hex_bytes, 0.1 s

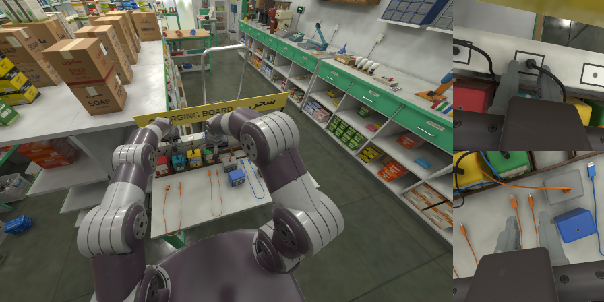R -49 544 496, -7 94 34, 98 0 18, 26. L -303 598 619, -16 85 50, 96 1 29, 25. Base. Camera 774, 0 75 67, 100 0 0

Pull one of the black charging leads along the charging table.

80C8408047F37FF815B9D79D7DF70680A7E17E5BAC800800800
